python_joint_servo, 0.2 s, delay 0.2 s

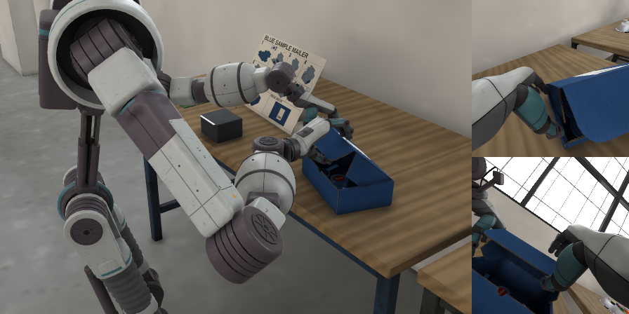R joints 42 46 -71 122 -44 -54 91, 619 -43 989, 75 21 -63, 60 17 78, 66, tips 21 15 153, 30 101 154, 6 101 155. L joints 30 36 -27 105 39 -61 41, 680 166 900, 1 -41 -91, -100 -1 0, 62, tips 23 -1 154, 21 -114 155, 9 -54 89. Torso joints 558. Base. Camera -28 -1406 1741, 22 86 -47, 97 -26 -2
right.servo_j([0.729, 0.811, -1.236, 2.134, -0.766, -0.938, 1.581])
right.gripper.move(0.066)
right.move_thumb(0.021, 0.015, 0.153)
right.move_index(0.030, 0.101, 0.154)
right.move_middle(0.006, 0.101, 0.155)
left.servo_j([0.519, 0.633, -0.476, 1.830, 0.685, -1.063, 0.713])
left.gripper.move(0.062)
left.move_thumb(0.023, -0.001, 0.154)
left.move_index(0.021, -0.114, 0.155)
left.move_middle(0.009, -0.054, 0.089)
torso.move(0.558)
base.move(0.000, 0.000, 0.000)

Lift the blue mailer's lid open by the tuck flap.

right.servo_j([0.908, 0.815, -1.245, 2.167, -0.386, -0.987, 1.401])
right.gripper.move(0.065)
left.servo_j([0.519, 0.630, -0.479, 1.826, 0.678, -1.060, 0.711])
left.gripper.move(0.046)
left.move_thumb(0.022, -0.006, 0.154)
left.move_index(0.022, -0.110, 0.155)
left.move_middle(0.009, -0.054, 0.084)
torso.move(0.556)
